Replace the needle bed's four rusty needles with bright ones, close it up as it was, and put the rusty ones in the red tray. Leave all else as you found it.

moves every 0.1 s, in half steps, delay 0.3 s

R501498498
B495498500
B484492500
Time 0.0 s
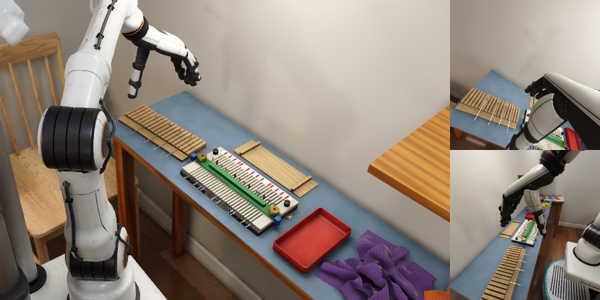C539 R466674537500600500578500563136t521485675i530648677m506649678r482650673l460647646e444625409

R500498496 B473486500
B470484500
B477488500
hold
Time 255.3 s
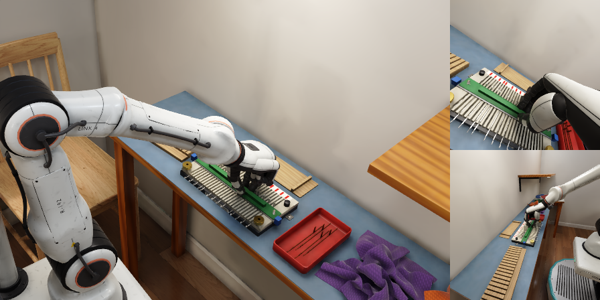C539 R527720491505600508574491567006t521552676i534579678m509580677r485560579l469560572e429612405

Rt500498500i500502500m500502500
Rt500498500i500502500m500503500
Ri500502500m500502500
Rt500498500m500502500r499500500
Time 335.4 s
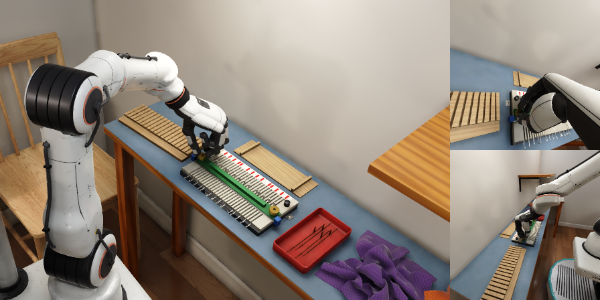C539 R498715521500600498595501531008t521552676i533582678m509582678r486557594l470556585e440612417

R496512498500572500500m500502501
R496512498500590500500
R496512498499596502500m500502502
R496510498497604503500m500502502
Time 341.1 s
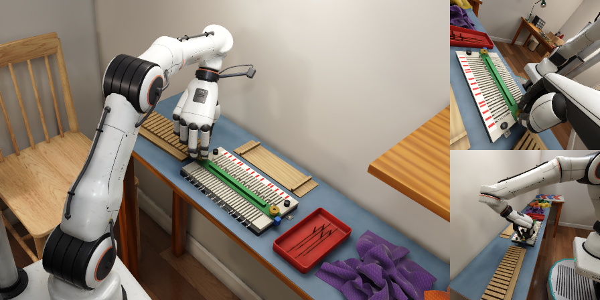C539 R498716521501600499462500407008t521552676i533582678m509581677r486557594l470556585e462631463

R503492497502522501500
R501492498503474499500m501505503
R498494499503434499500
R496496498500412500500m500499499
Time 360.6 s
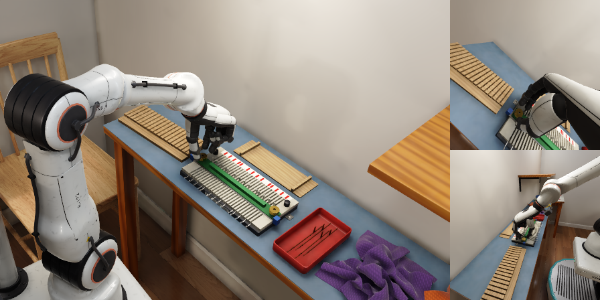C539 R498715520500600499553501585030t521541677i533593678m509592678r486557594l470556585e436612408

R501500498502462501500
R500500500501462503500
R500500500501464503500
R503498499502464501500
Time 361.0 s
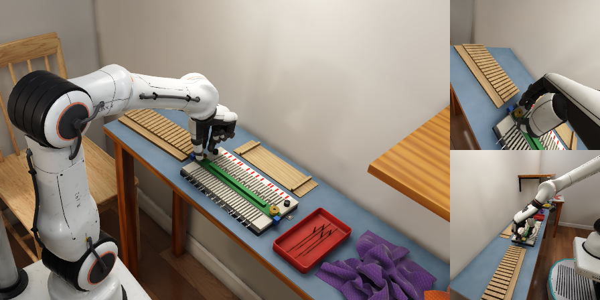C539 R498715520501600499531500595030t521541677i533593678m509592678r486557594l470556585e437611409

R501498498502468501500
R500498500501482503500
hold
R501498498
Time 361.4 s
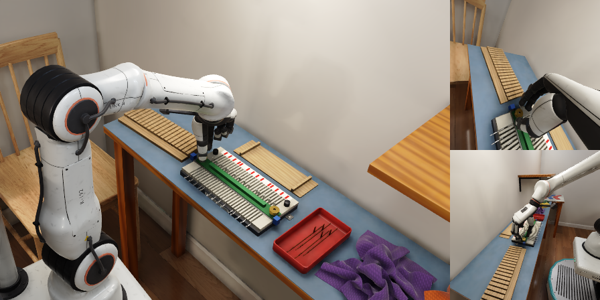C539 R499715521501600500501500600030t521541677i533593678m509592678r486557594l470556585e441611415

R501498498500500500500
R501504498
R499520497
R499530497
R501522498
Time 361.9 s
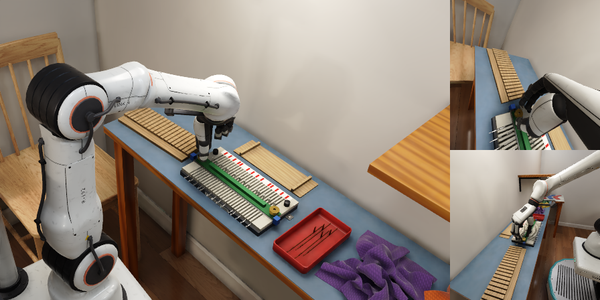C539 R499715521500600500498500600030t521541677i533593678m509592678r486557594l470556585e442611416

hold
hold
hold
hold
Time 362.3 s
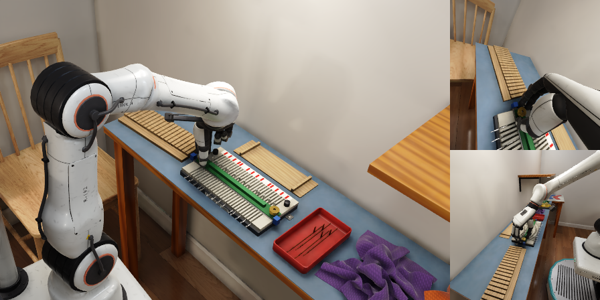C539 R499720521500600500498500600030t521541677i533593678m509592678r486557594l470556585e443612417

Rt500505500i500496500m500496500
Rt500506500i500495500m500495500
Rt500506500m500494500
Rt500505500i500495500m500494500
Rt500500499i501500500m500494500
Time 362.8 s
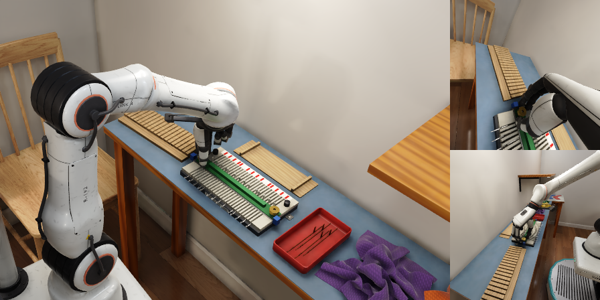C539 R499720521500600500498500600023t521545677i533590678m509589678r486557594l470556585e443612417

Rm500494500
Rt501513496i499494498m500495497r500500499l500500499
Rt502527492i498487496m499490494r500500496l501500496
R499500497500506500500t503533489i497485495m499487493
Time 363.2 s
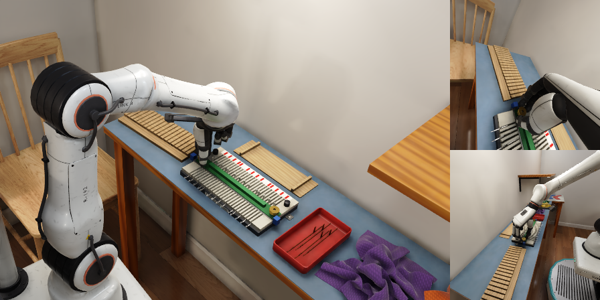C539 R499720521500600500498500600020t521545676i534588678m509584679r486557594l470556585e443612417

R499498497500522500500t503529490i498487496r500500496l501501496
R498498499500536500500t504531489i497485495m499486494r500500496l501501496
R500500500500542500500t506533487i497483494m499485493r500500496
R501500498500542500500t507531489i497485495m499486494r500501496l500501497
R501498498499538497500t509535486i497483494m500485492r500501496l500501497
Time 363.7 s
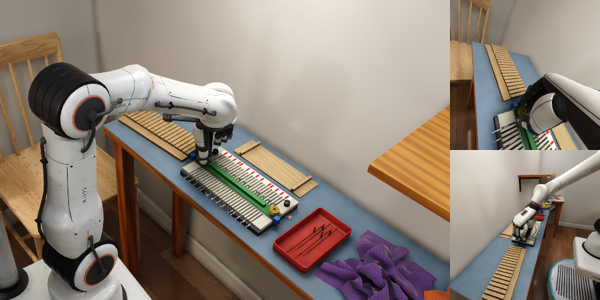C539 R499720520500600500509500600014t519549676i534586678m509583677r486557589l470556580e441611414

R501500498499534497500t509531489i497485495m500486494r500501496l500501497
R500498500501524498500t510529489m500487494r500501496l500501497
Rt511532487i495484494m499486493l500501497
Rt512536485i495482493m499484492r499502498
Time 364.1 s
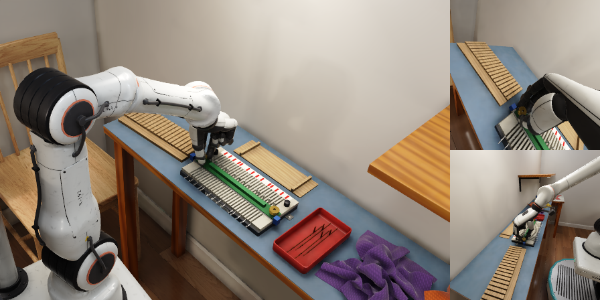C539 R498720520500600500538500592013t517550676i535586678m508583677r486557584l470558576e438611411

Rt513538484i495481493m499483492r499502498
Rt513536485i496481493m500484492l500501499
Rt506518495i498491497m500492497r500500499
Rt500499500i500501500m500501500r501499501l500500501
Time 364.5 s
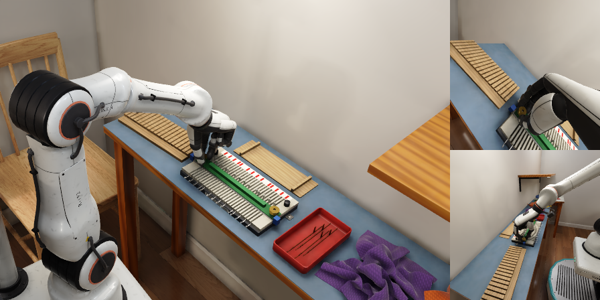C539 R498720520500600500545500589012t516550676i534586678m508582677r486559580l469559573e437611410

hold
Rt500499500i500502500m500502500
R500494500t501499500i500502500m500502500
R500486500t501498500i500503500m500504500
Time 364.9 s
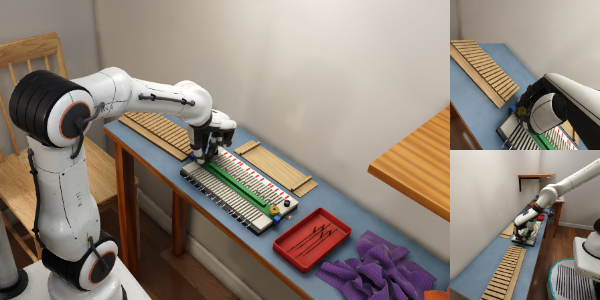C539 R498720520500600500545500589016t516548676i535587678m508584677r487559581l469559573e437611410

R500478500t503493500i499506500m500507500r499499505l500499502
R501476498t505493500i499503500m501506500r499498505l501497507
R501484498t504495500r499499504l501498504
R499492497t502499500r500501506l502497505
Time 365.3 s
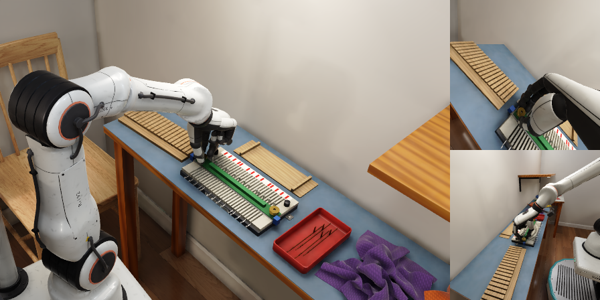C539 R498718521500600500545500589021t516546676i535590678m508587677r487558581l469559573e437611410

Rt501501500r500501505l501498504
Rr500500506
Rt501499500i500501500m500502500l500500503
R501482498t501493500i500507500m500507500r500500503
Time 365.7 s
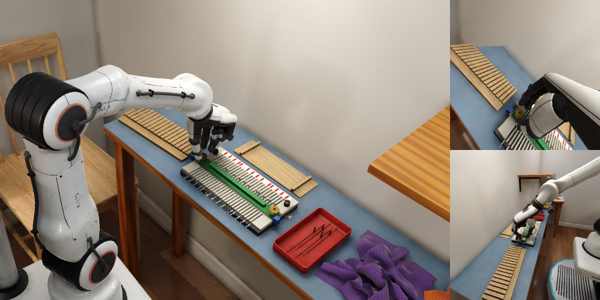C539 R498715520500600500545500589030t520540676i534592678m509592677r486558590l470555581e436612408

R501454498t500487500i500512500m500513500l500501502
R491428490t500484500i500516500m500516500r500500501
R475416476t500483500i500517500m500517500
R465414465t500482500i500518500m500517500
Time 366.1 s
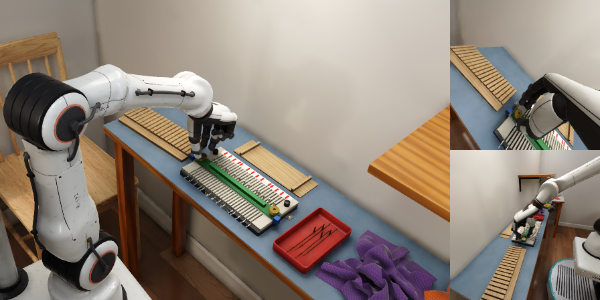C539 R498712520500600500545500589038t521537676i534596678m509596677r486557593l470555584e436612408

R460414456t500482500i500518500m500518500
R457416453t500482500i500518500m500518500
R456418455t500482500i500517500m500518500
R462428462t500482500i500517500m500517500
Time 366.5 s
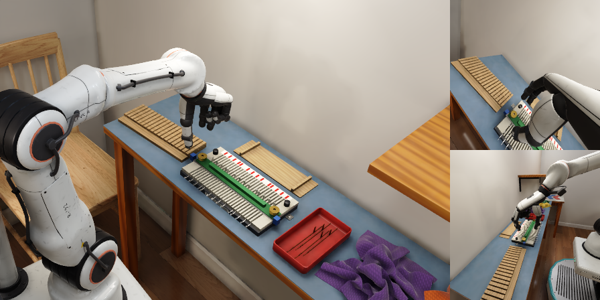C539 R491692514501600501545499589087t521513676i534621678m509621677r486557594l470555585e427614394

R470444469t500483498i499511500m500517500
R481466483m500511500
R492486492t500495499i500505499
hold
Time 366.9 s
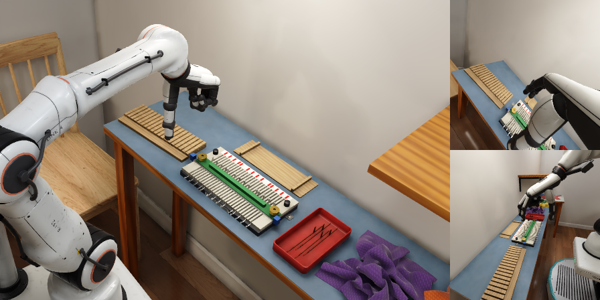C539 R483677505501600501545499589133t521489676i534643678m509644678r486557594l470555585e422618382

hold
hold
hold
hold
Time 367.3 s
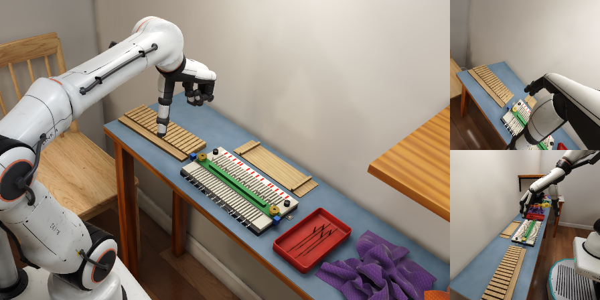C539 R482675505500600500545500589136t521484675i534648677m509649678r486557594l470555585e422618382

hold
hold
hold
hold
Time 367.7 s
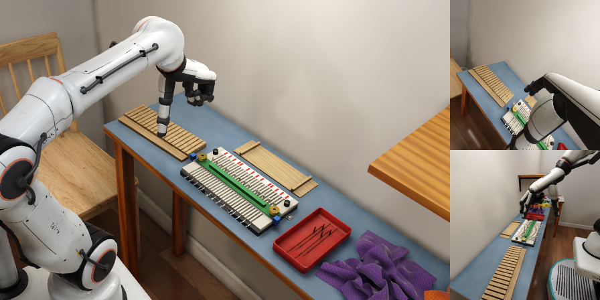C539 R482675505500600500545500589136t521484675i534649677m509649678r486557594l470555585e422618382

hold
hold
hold
hold
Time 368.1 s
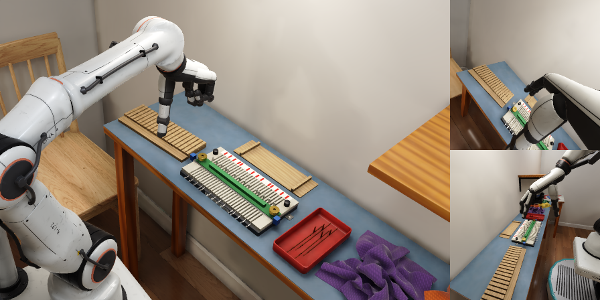C539 R482675505500600500545500589136t521484675i534649677m509649678r486557594l470555585e422618382

done
